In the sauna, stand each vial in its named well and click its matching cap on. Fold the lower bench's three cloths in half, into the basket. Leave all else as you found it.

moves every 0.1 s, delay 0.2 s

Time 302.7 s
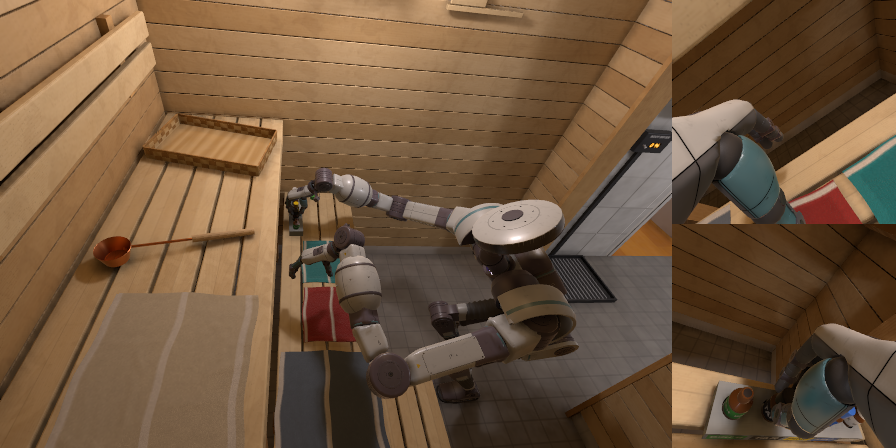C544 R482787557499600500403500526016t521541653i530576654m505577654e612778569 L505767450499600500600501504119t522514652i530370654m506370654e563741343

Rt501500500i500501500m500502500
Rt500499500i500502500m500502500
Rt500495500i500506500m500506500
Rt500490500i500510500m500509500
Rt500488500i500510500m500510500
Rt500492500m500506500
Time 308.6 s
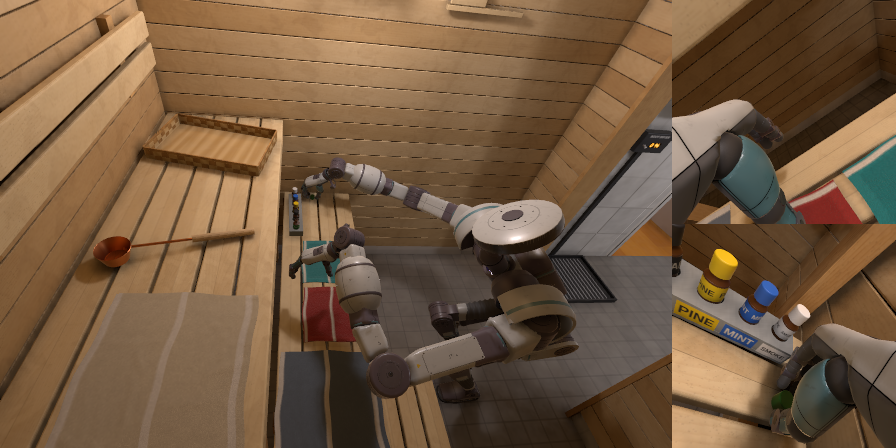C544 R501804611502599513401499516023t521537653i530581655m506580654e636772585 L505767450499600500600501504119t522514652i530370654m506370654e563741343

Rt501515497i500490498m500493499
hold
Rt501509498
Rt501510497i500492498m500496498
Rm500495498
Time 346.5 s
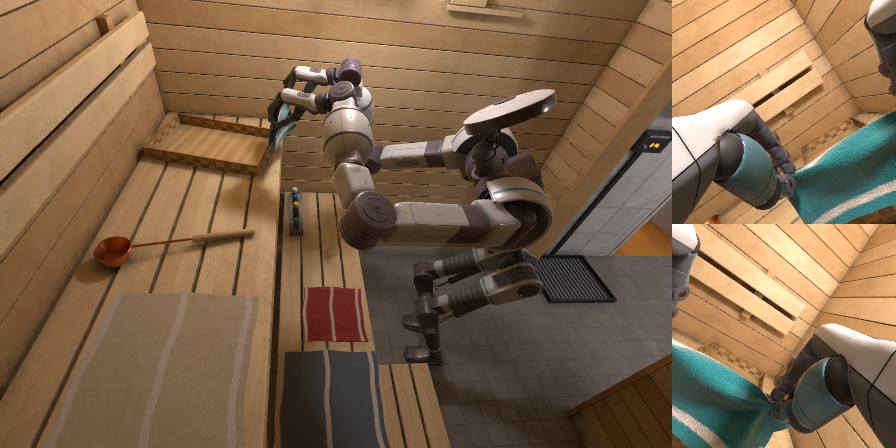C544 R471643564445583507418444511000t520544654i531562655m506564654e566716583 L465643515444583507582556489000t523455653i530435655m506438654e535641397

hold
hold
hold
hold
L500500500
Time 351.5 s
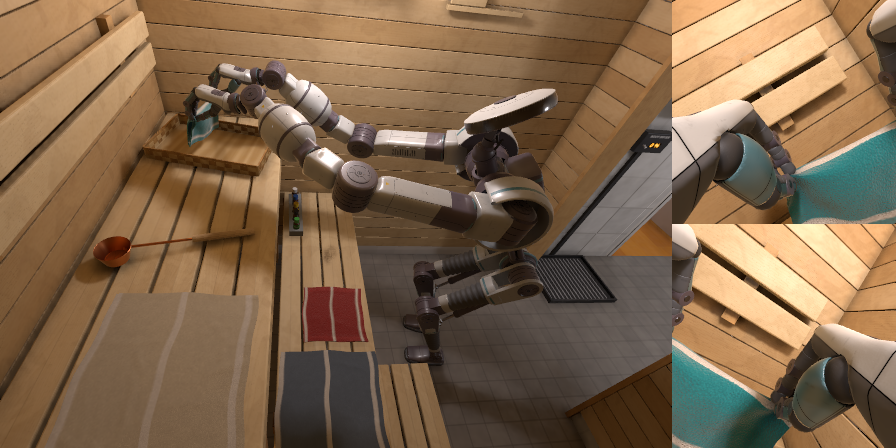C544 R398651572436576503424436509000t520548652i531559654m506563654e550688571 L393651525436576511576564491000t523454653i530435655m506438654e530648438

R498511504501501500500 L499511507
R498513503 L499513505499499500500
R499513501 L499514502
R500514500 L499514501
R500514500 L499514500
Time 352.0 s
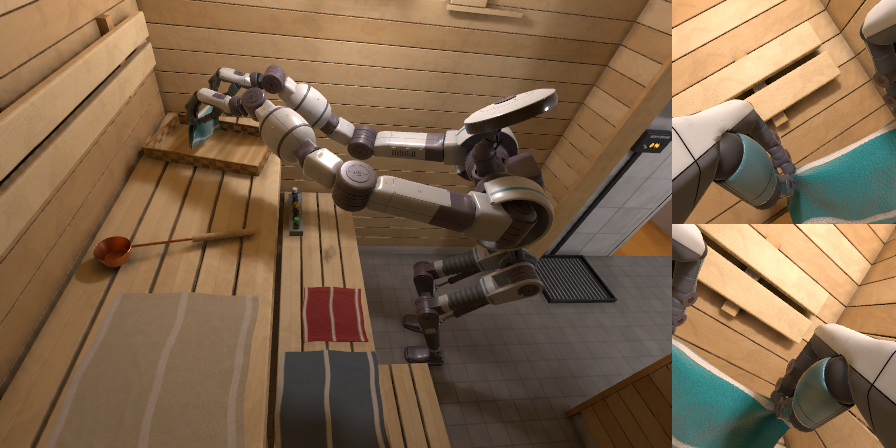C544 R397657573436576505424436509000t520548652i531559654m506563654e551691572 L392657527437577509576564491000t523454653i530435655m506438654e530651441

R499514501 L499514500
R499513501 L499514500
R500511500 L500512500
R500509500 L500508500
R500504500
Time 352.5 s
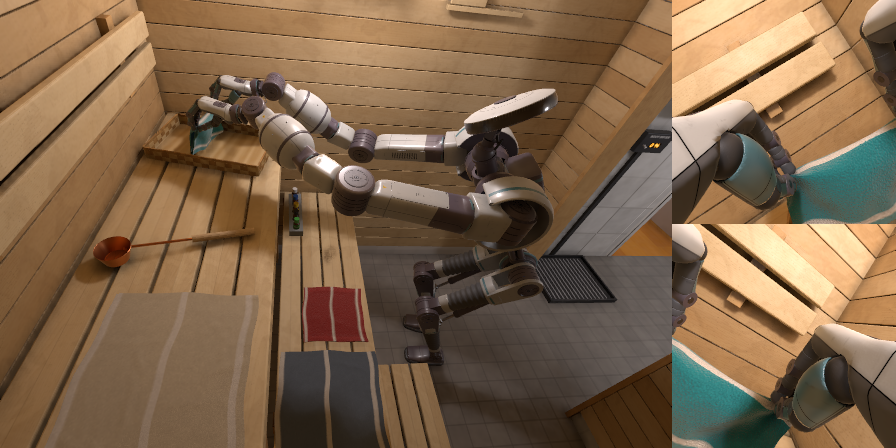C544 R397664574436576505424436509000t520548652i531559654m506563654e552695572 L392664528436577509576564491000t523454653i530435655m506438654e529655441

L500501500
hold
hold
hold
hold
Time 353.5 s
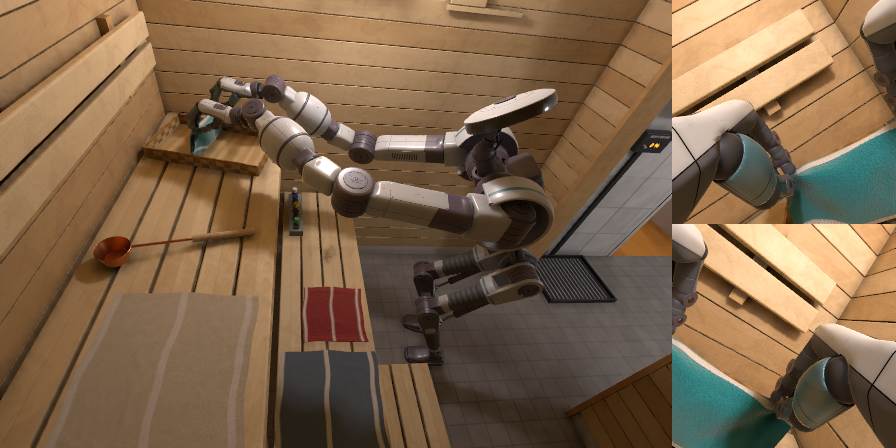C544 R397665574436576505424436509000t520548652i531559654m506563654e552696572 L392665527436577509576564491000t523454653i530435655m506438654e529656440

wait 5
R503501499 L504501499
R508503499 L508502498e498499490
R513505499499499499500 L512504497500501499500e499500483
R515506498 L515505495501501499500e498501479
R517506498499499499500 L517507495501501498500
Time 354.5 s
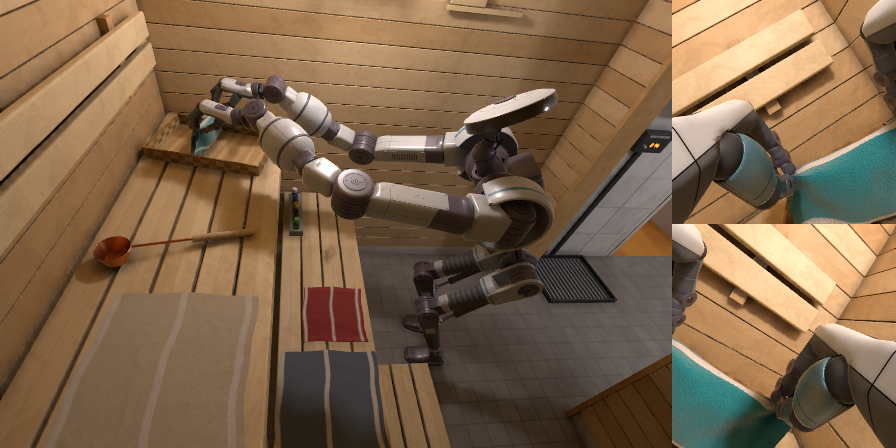C544 R399666573436576505424436509000t520548652i531559654m506563654e554699573 L394666527436577509576564491000t523454653i530435655m506438654e529656436

R517507497499499498500 L516507495
R516506498499500496500 L516507496500500496500
R516507498499500495500 L516508497500500495500
R516507497500500494500 L516507497500500494500
R515508498500500494500 L515507496499500494500
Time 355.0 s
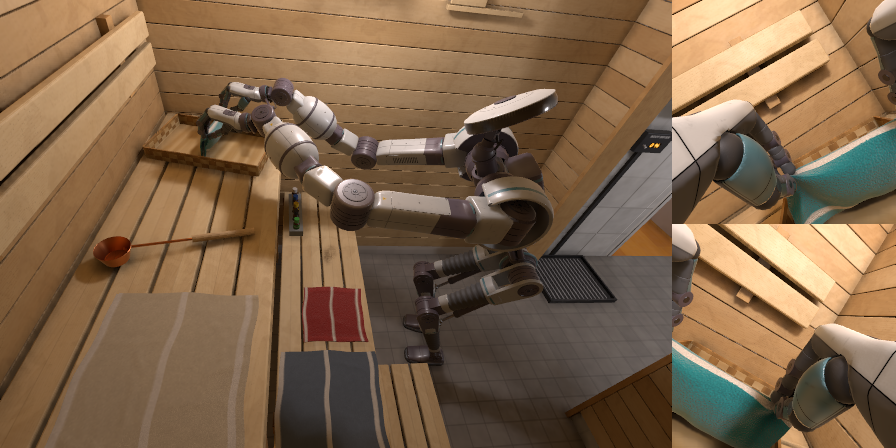C544 R408669572439579503421439509000t520548652i531559654m506563654e557706576 L402669525440579511579561491000t523454653i530435655m506438654e529658427

R514508497499500494500 L515506497499500494500
R514508498499500494500 L514507497499500494500
R514508498499500493500 L514508497499500493500e501496492
R513508498499500493500 L513508497499500493500
R513508498499500493500 L513508498499500493500
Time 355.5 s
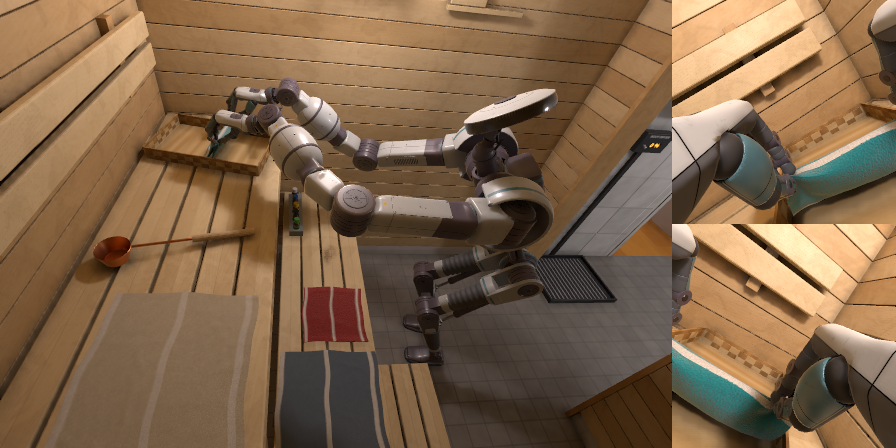C544 R416673571447585502416447510000t520548652i531559654m506563654e559709577 L410673523448585510584553491000t523455653i530435655m506438654e529658422

R513508499500500493500 L513509498500500493500
R512508499500500493500 L512508498500500493500
R512508498499500493500 L512508497499500493500
R511508498499500493500 L512508498499500493500
R511508499499500493500 L511508498499500493500
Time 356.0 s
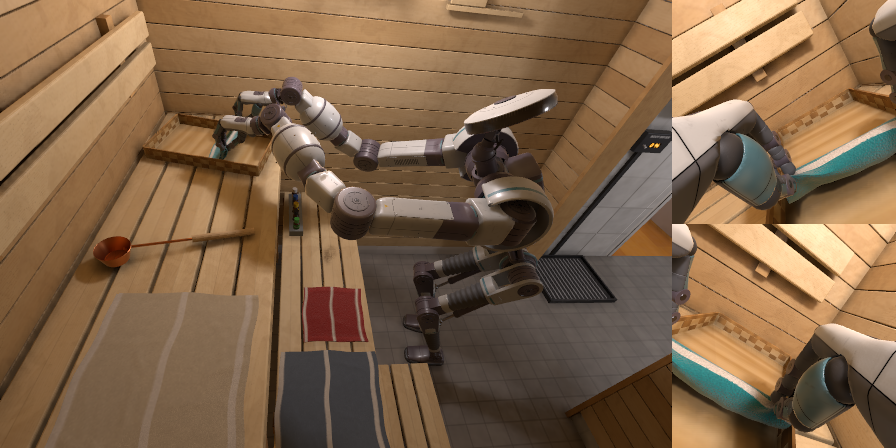C544 R423678570457590501410457510000t520548652i531559654m506563654e560710578 L417678522458590509590543490000t523455653i530435654m506438654e529658419

R511508499499500493500 L510507498499500493500
R510507499499500493500 L510507498499500493500m500505498e501497498
R510508499499500493500 L511507499499500493500e501496498
R510508499500500493500 L511507499499500493500
R510509500500500493500 L510509499499500493500
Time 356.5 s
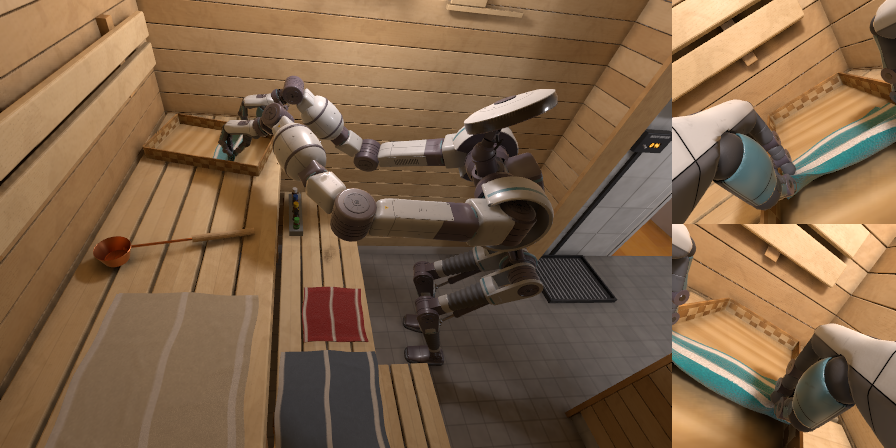C544 R429682569468595499406468511000t520548652i531558654m506563654e561710579 L424682520469595508594532489000t523455653i530435654m506439654e529657418

R510507500499500493500 L509508499499500493500t500482494
R510508499499500493500 L510509498499500493500
R510509499499500493500 L510509499500500493500
R509509499499500494500 L510509499500500494500
R509509499499500494500 L509508499499500494500
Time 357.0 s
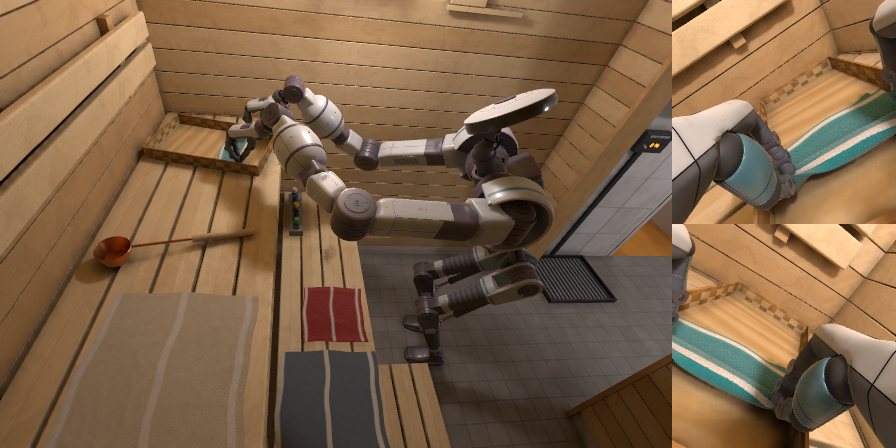C544 R435686568479598498403480511000t520548652i531559654m506563654e561710579 L429687520480598506597520489000t523455653i530435654m505439654e529658418

R507507499500500495500 L507507499499500495500
R504504500500500496500 L504504500
L502502499500500498500
R500501500
hold
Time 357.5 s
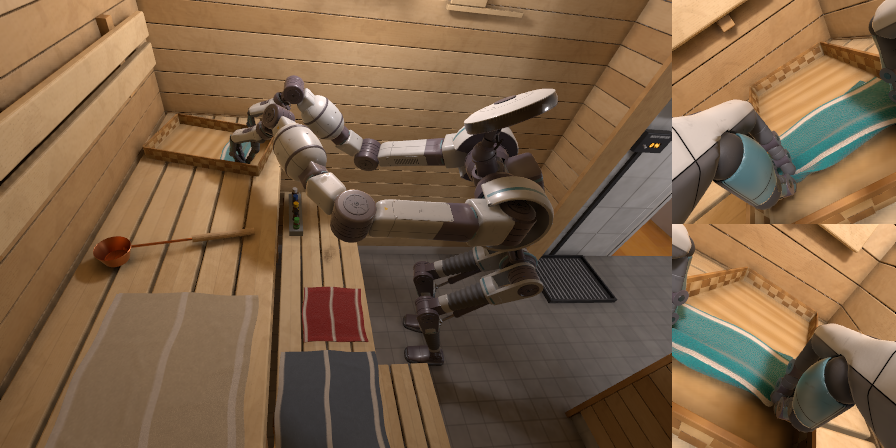C544 R439690568487599497401488511000t520548652i531559654m506563654e561709579 L433690519488599505599513489000t523455653i530435654m505439654e529659418

hold
Ri498491496 Li499512496
Rt503509497i499498499m500501499 Lt500489496i499505497m501498499
Rt502496500i500512502m500511500 Lt499502499i500492500m500487501
Rt502486501i501520501m500514500 Lt499511500i500485500m500484501
Rt502485501i501521500m500515501 Lt499514501i500484500m500484501
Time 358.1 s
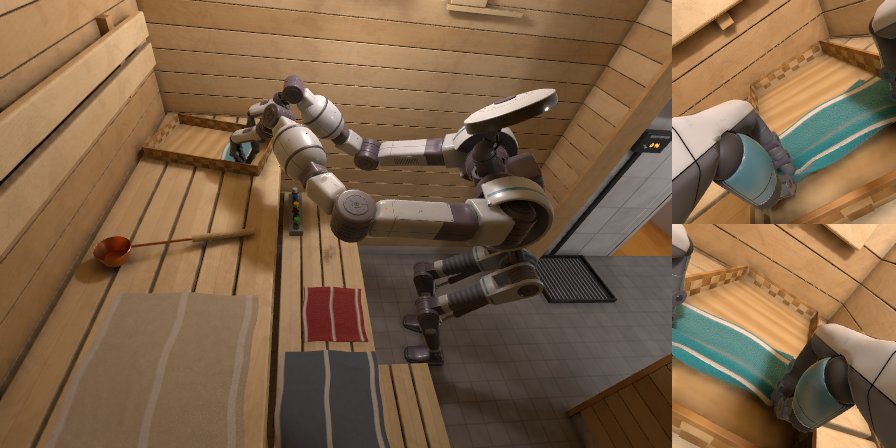C544 R439690568488599497401488511000t520549652i530560654m506565654e561709579 L433690519489599506599512489000t522454653i530434654m506437653e529659418

Ri499515500m500510501 Li500487500m500488500
Ri499506500 Lt500504500i500495500m500494500
hold
Li500501500
hold
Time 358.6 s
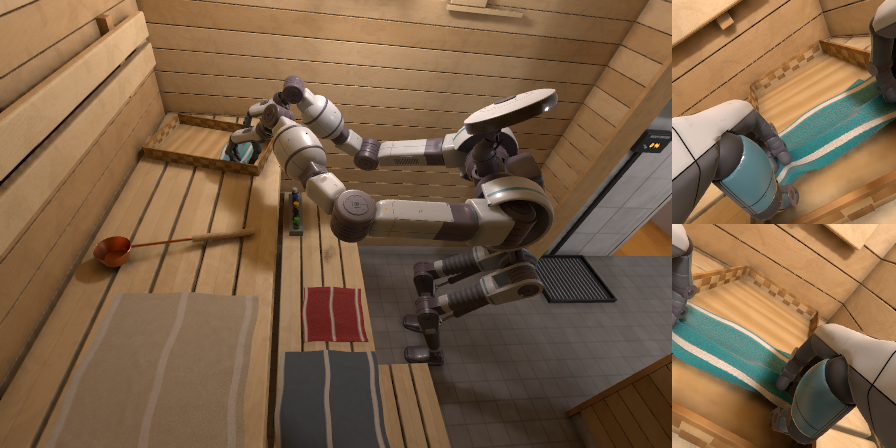C544 R439690568488599497401488511027t522534653i530582655m506582655e561709579 L433690519489599505599512489029t521467653i530417654m506418654e529659418

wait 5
R500498500 L500499500
R501495500 L500495500
R501488500500500501500 L501488500500500501500
R502481500500500502500 L502481500500500502500e500488499
R503475500500500502500 L503476500500500503500e501486497
R505474500500500502500 L504474499e501486498
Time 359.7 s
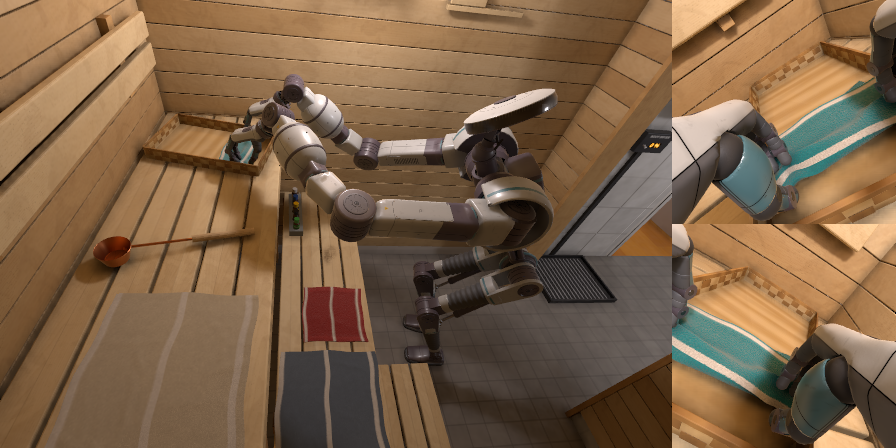C544 R439687568487599497401487511028t522534653i530582655m506582655e560708580 L433687519488599505599512489029t521467653i530417654m506418654e529657418

R506473500501500503500 L506474499500500502500e501489497
R507475500501500503500e499491505 L507475498500500502500e501488495
R507475500500500502500e499490505 L507476498500500503500e502489494
R507475500500500502500 L506474498501500503500e502486494
R507481499500500502500 L507480498500500502500e501490497
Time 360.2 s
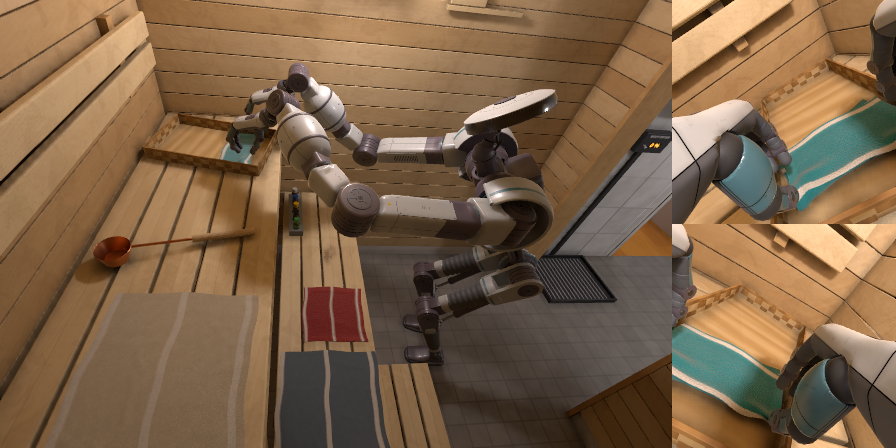C544 R441674568482598498402483511028t522534653i530582655m506582655e559702581 L436674518484599505598517489029t521467653i530417654m506418654e530650416

R505485500500500502500 L505484498500500501500
R502491500
L500499500
L499501501500500500500
hold
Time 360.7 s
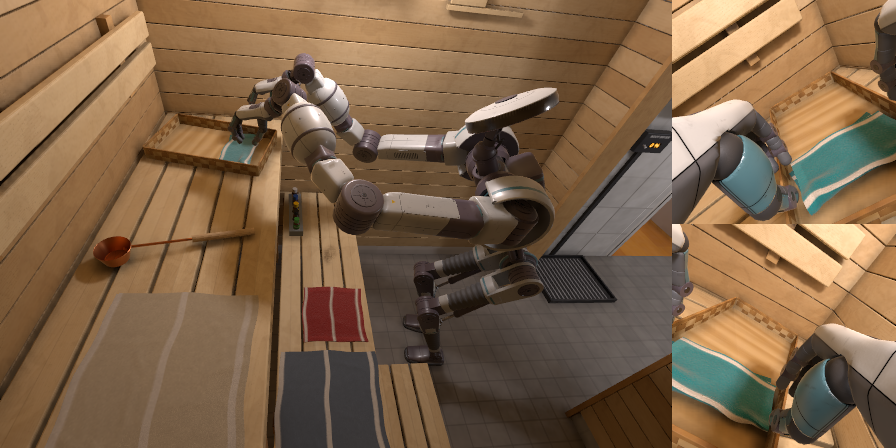C544 R444666568480598498403480511028t522534653i530582655m506582655e558700582 L438666518481598506597520489029t521467653i530417654m506418654e530647415

R501500500t500498500i500501500m500502500 L502500500t500503500i500497500m500497500
R507500499t500495500i500505500m500505500 L508500499500500501500t500506500i500494500m500494500
R515500498501500501500t500491500i500508500m500508500 L515500498t500508500i500492500m500492500
R525500496501500502500i500507500m500507500 L525500496499500502500m500494500
R533500495501499503500 L533499495499499503500e504498479
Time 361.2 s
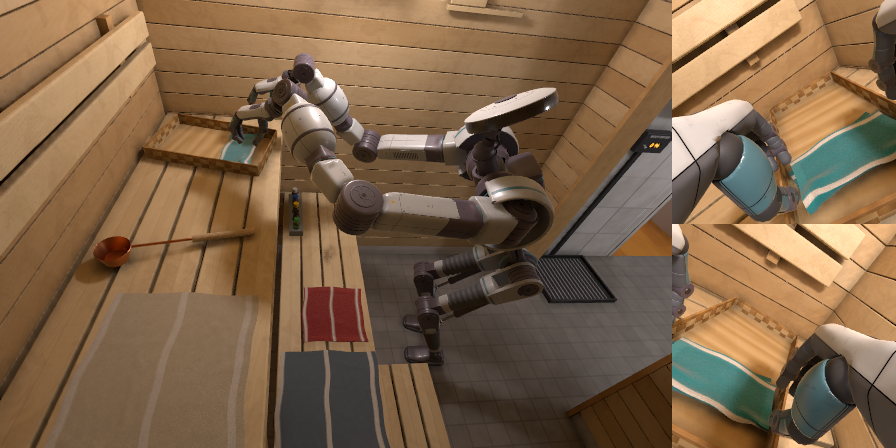C544 R445666567480598498403480511034t522531653i530585655m506586655e559702583 L440666518480598506597520489037t521471653i530413654m506414654e531648412

R541500494501499503500 L541499494499499503500e505499476
R546500493501499503500 L546500494499499503500e505500477
R548499493502500503500 L548499494499499504500e506498477
R547501493502500503500 L548501493499499503500e506496479
R545502490501499503500 L546501491499499503500
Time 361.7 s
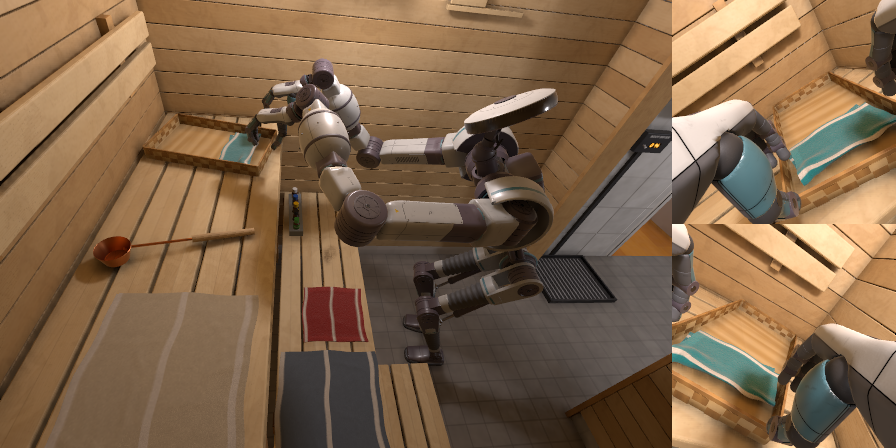C544 R464666565473596500404473510045t522525653i530591655m506591655e568714588 L459666515474596505596526490046t521475653i530409654m506409654e533648401

R542508488501499502500 L544507489498499502500
R534512484 L536511485499499502500
R527518480501499499500 L530517481499499500500e506507480
R520525474500498498500 L522524475499498498500e508508475
R515529471500498497500 L517529471499498497500
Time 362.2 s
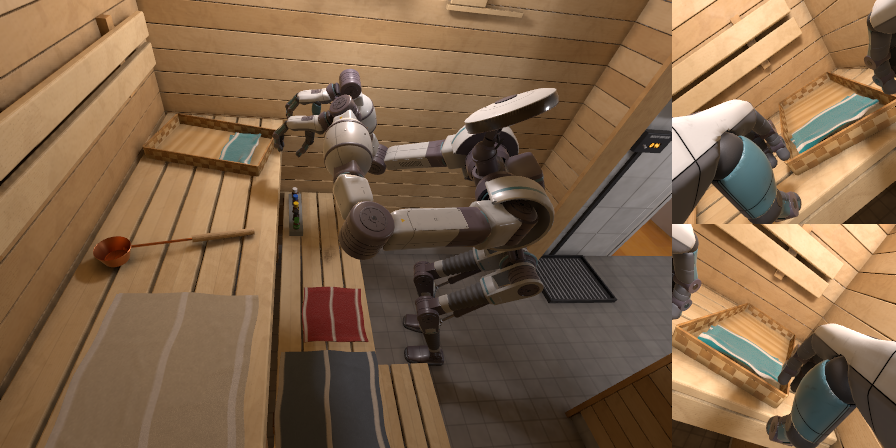C544 R485669559468595503406467509045t522525653i530591655m506591655e576725590 L480669509468595504594533491046t521475653i530409654m506409654e536650390

R512531469 L514531470500498497500
R511534468500499497500 L513535468500499497500
R510534468499498497500 L512533468500499497500e515516468
R510534468500498497500 L512533468499498497500e515513470
R511533468500498497500 L513532469499498497500e516513470
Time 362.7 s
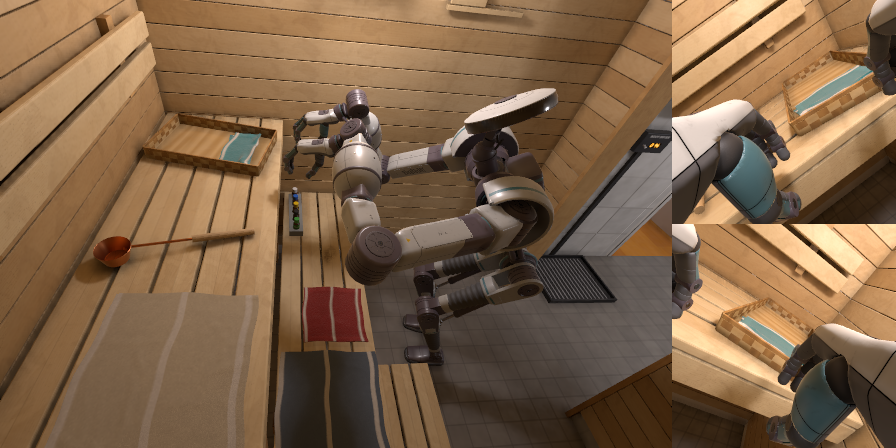C544 R492684544471596502405471507045t522525653i530591655m506591655e581736584 L489684494471596502595529494046t521475653i530409654m506409654e542658375

R511533468 L514533468
R511532468500499497500 L514532468500499497500
R512532468500499497500 L514533467500498497500
R512531468500498497500 L514532468500498497500e522512471
R513532467499498497500 L515531468500499497500
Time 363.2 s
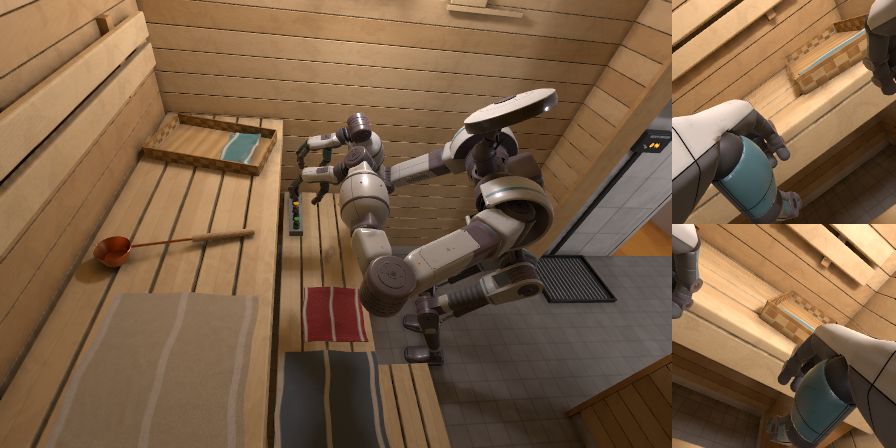C544 R498701527475597502403475504045t522525653i530591655m506591655e587746576 L496701477475597501597525496046t521475653i530409654m506409654e551666360

R514531468499499497500 L515531468500499497500
R514531467500499497500 L515531467500499497500
R513532467500498497500 L515532467499498496500
R513532467500498497500e512513487 L515531467500499496500e528506474
R513532468500499497500 L515531468500499497500e530505474
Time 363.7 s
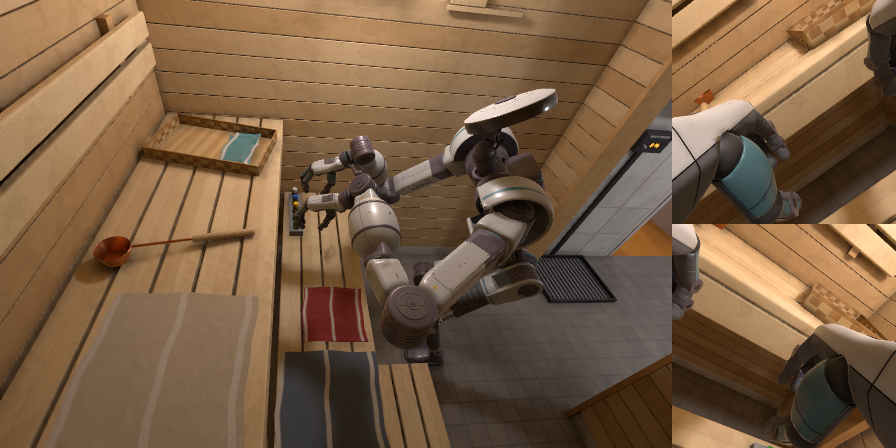C544 R504718510480598501402480502045t522525653i530591655m506591655e593755568 L503717461480598501598520498046t521475653i530409654m506409654e564673344

R513531468500499497500 L515531468500499497500e531505475
R514531467500499497500e512511487 L516532468500499497500e532506477
R514531467500498497500e505503500 L515531467500498497500e533504477
R514532469500498497500e505503502 L515532468500498497500e532504479
R513533471499499497500e509507495 L515532469500499497500e531503481
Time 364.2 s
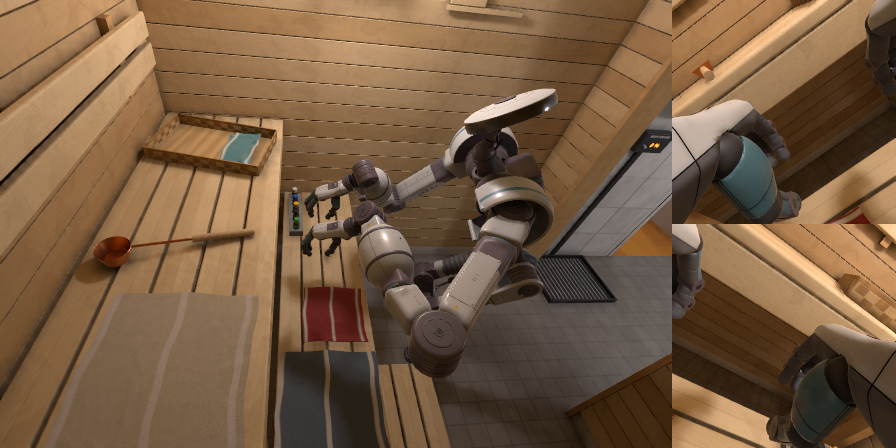C544 R511734493485599500401485500045t522525653i530591655m506591655e599760563 L511734444485599500599515500046t521475653i530409654m506409654e580675331

R514534471499499497500e514511487 L515534471500499497500
R514535471500499497500e508506495 L515534471500499497500
R515535471500499497500e503501503 L515535472
R514536474e506503500 L516536472500500498500
R514536474499499497500e512509491 L516536473500499497500
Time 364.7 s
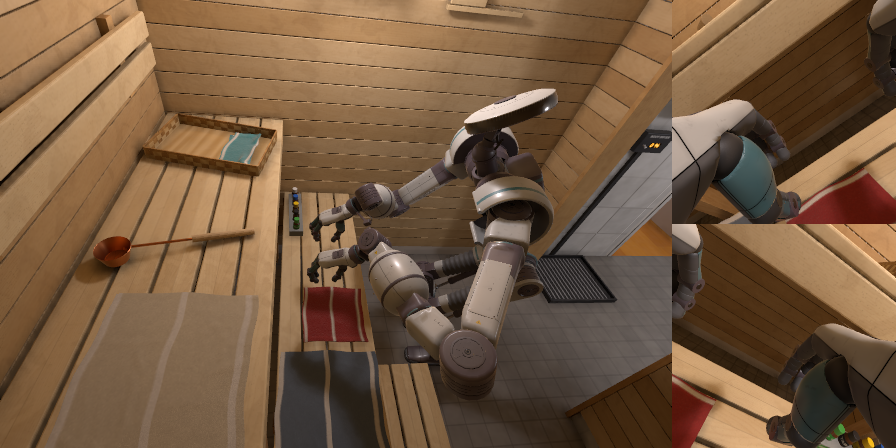C544 R518749479489599500401489498045t522525653i530591655m506591655e602763560 L518749430490599500599510502046t521475653i530409654m506409654e593676324

R515536473499499497500e515512487 L515536473500499497500
R515535473500499497500e514511486 L515536473501499497500
R515536474e515510486 L515536474
R512531477500500498500e513508488 L514532477500500498500
R511527481e511507490 L512527481500500498500
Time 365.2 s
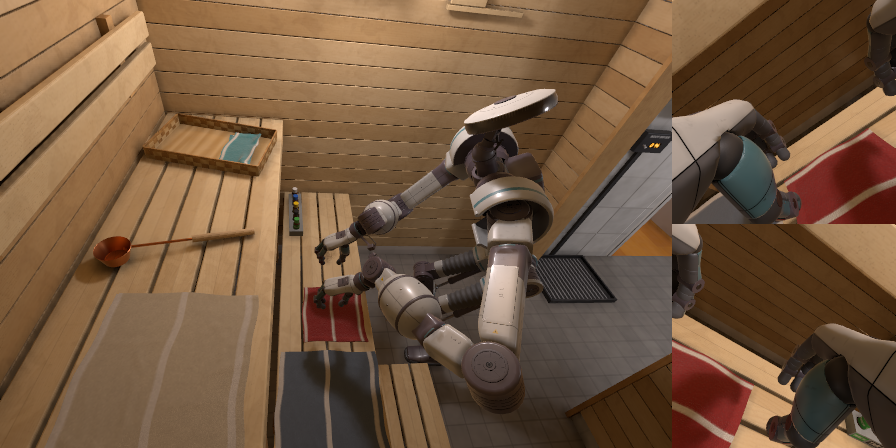C544 R526770464495600500400495497045t522525653i530591655m506591655e609768555 L527770414495600500600505503046t521475653i530409654m506409654e607677318

R507518487499499499500 L508519486
R506514491 L505513490500499499500
R503506495500500499500 L503506495
hold
R499499500500500500500 L500500500
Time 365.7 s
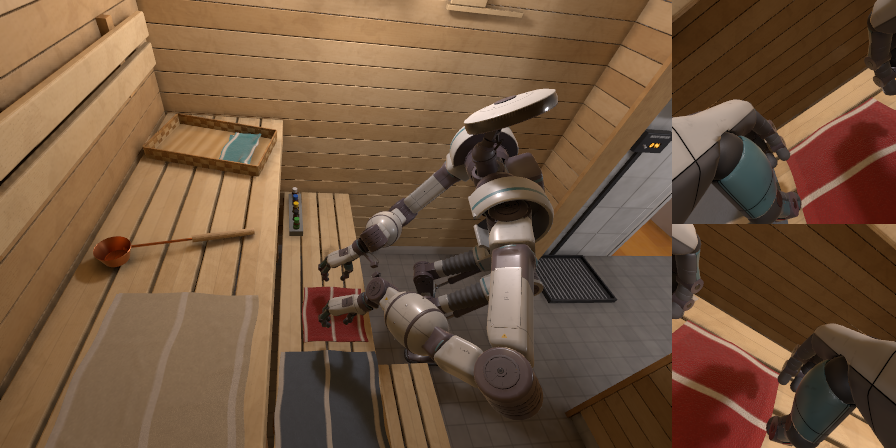C544 R530781456497600500400497496045t522525653i530591655m506591655e613770551 L532781406497600500600503504046t521475653i530409654m506409654e612677316

hold
hold
R500500500
R500503500 L500503500
R500508500 L500507500
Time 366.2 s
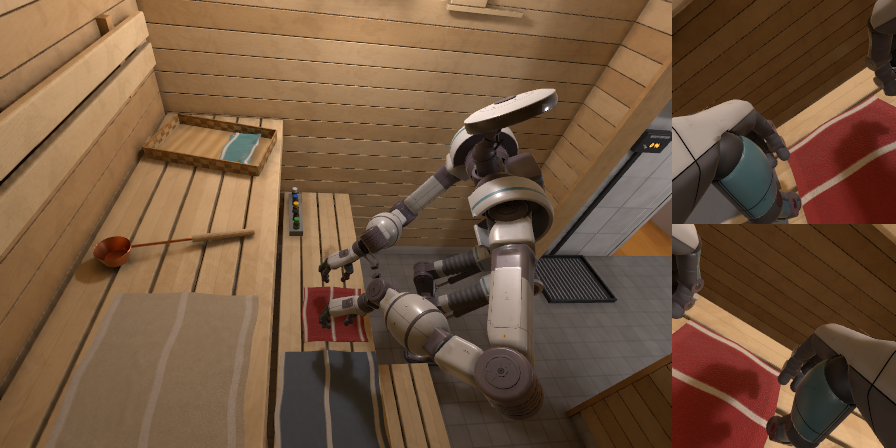C544 R530781456497600500400497496045t522525653i530591655m506591655e612770551 L532781406497600500600503504046t521475653i530409654m506409654e612677316

R500513500 L500513500
R500517500 L500517500
R500519500 L500520500
R500520500 L500520500
R501521500e505501504 L500520500
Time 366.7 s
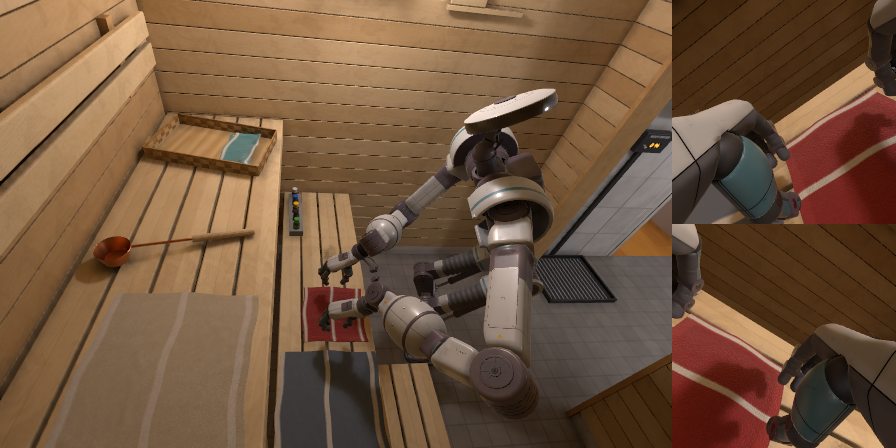C544 R530787456497600500400497496045t522525653i530591655m506591655e615771552 L532788406497600500600503504046t521475653i530409654m506409654e609680317

R501520500 L500520500500500499500
R500520500500500499500 L500521500
R500520500 L500520500
R500520500 L501520500
R501519500 L500519500e492508505
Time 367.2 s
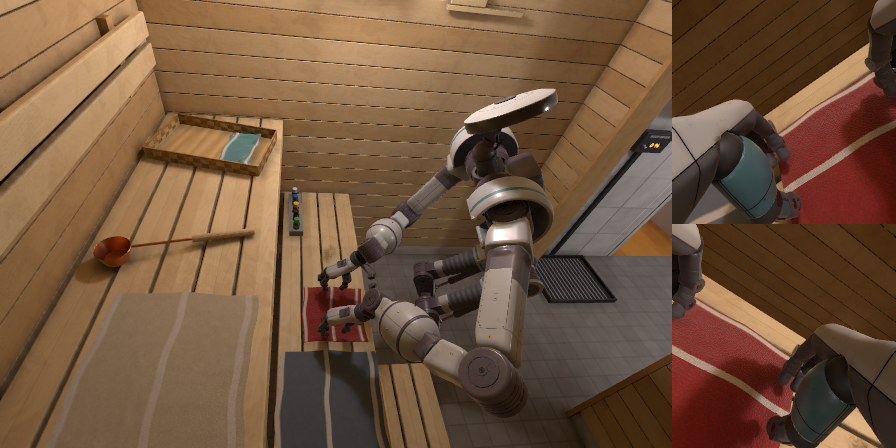C544 R530798456498600500400498496045t522525653i530591655m506591655e618772553 L532798406498600500600502504046t521475653i530409654m506409654e606684319

R501515500 L500515501e493506504
R500509500 L500509500e496503502
R500505500
L500504499
Ri500501500
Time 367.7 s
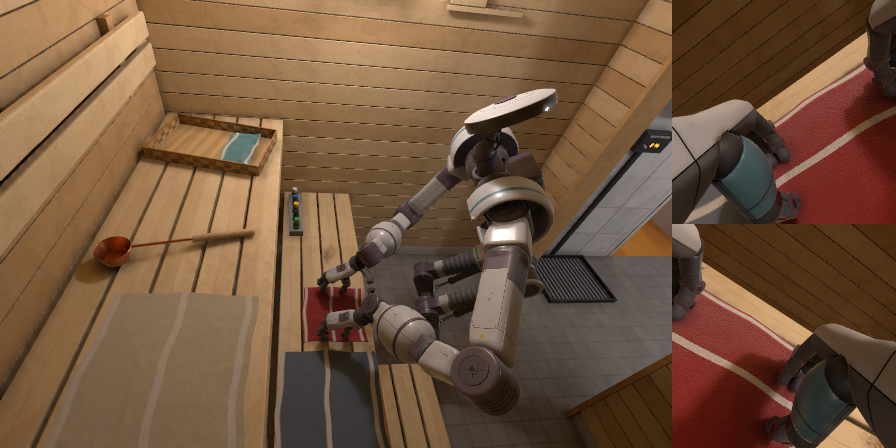C544 R530803456498600500400498496046t522525653i530591655m506591655e620773553 L532803406498600500600502504046t521475653i530409654m506409654e604687321

Rt500500501 Lt501500501i500500501
hold
Rt500504500i500496500m500497500 Lt501497500i500502500m500503500
Rt500505500i500495500m500495500 Lt500495500i500506500m500505500
R500504500t500505500i500495500m500495500
Rt500505500i500495500m500495500 Li500506500m500505500
Rt500505500i500495500m500495500 Lt500495500i500506500m500504500
